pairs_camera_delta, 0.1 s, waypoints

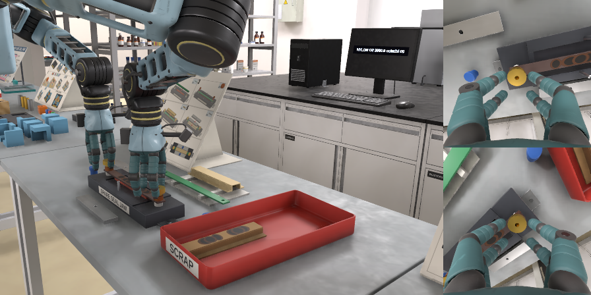R -149 81 870, 0 96 27, -6 27 -96, 34, tips 19 -25 131, 19 25 131, -19 24 131, -19 -24 131. L -299 33 1046, 0 96 27, 43 24 -87, 33, tips 18 25 131, 19 -24 131, -19 -24 131, -19 24 131. Base. Camera 1232, 0 -96 -27

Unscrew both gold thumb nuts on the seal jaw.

R: position x=+9 y=-4 z=+14 rotation rx=-0.3 ry=+53.5 rz=+14.9 grip=-1 thumb thumb_x=+0 thumb_y=+0 thumb_z=+0 index index_x=+0 index_y=+1 index_z=+0 middle middle_x=+0 middle_y=+0 middle_z=+0 ring ring_x=+0 ring_y=+0 ring_z=+0 | L: position x=+0 y=-5 z=+17 rotation rx=-0.5 ry=+53.3 rz=+15.2 grip=+1 thumb thumb_x=+0 thumb_y=-1 thumb_z=+0 index index_x=+0 index_y=+1 index_z=+0 middle middle_x=+0 middle_y=+0 middle_z=+0 ring ring_x=+0 ring_y=-1 ring_z=+0 | base forward=+1 left=+0 turn_left=+0.0
